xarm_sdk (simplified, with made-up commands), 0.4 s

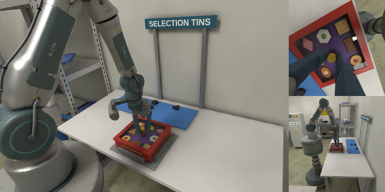R 395 -136 81, 0 0 -100, -56 83 0, 27. Base. Camera -177 -444 611, 80 37 -48, 36 -93 -11
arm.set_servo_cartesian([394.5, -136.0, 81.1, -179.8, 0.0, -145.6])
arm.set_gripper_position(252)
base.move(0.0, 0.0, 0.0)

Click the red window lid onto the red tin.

arm.set_servo_cartesian([393.8, -135.0, 63.7, -180.1, -0.1, -145.6])
arm.set_gripper_position(189)
base.move(-0.2, 0.3, 0.0)
